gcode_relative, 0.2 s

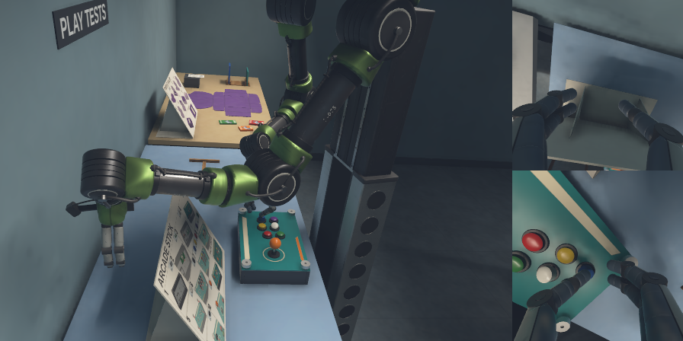R 173 -90 95, 10 -13 -99, 60 -78 17, 23, tips 0 -18 144, 12 22 147, -12 21 147. L 611 220 253, 0 -1 -100, -8 -100 1, 59, tips 0 39 145, 12 -38 146, -12 -37 146. Base. Camera 577 943 820, -31 -83 -46, -95 31 8

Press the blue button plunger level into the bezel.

T1 G91 G1 X1.5 Y2.3 Z0.1 A0.0 B0.0 C0.0 S28.6
T1 M100 (thumb) 0.0 -1.0 0.6
T2 G91 G1 X0.4 Y-0.1 Z-0.2 A0.0 B0.0 C0.0 S60.1
